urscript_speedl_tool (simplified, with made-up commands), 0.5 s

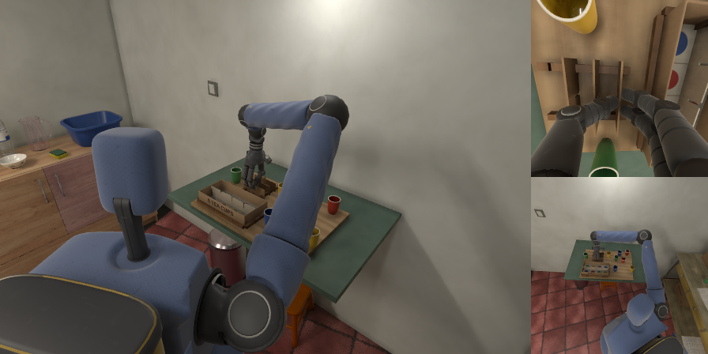R -39 731 1215, -5 100 -6, -64 -8 -76, 1, tips 0 -12 176, 15 11 178, -15 11 178. Camera 803, 1 49 87, 100 -2 0

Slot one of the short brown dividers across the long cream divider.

speedl(in_tool([0.000, 0.003, -0.032, 0.00, 0.00, -0.03]), a=5)
rq_move(255)
set_thumb([0.000, 0.029, -0.015])
set_index([0.000, -0.023, -0.013])
set_middle([0.000, -0.024, -0.013])
